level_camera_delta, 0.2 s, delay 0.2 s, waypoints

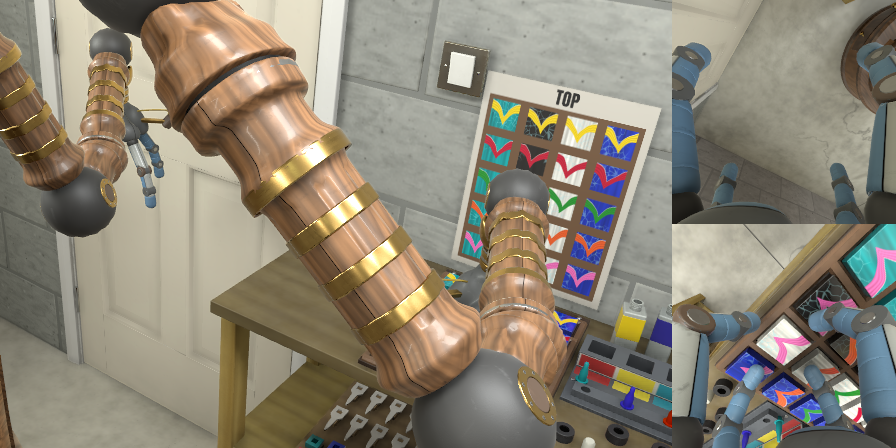R 269 621 805, 0 100 0, 51 0 86, 80, tips 0 -50 179, 51 0 178, 0 50 179, -50 0 178. L -407 607 1335, 0 100 0, 79 0 -62, 195, tips 0 110 179, 110 0 179, 0 -110 179, -110 0 179. Base. Camera 1461, 4 44 90, 100 -10 0

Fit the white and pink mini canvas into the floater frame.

R491479484500500500501t500500500i500500500m500500501r499500500 L500500500500500500500 B500500500
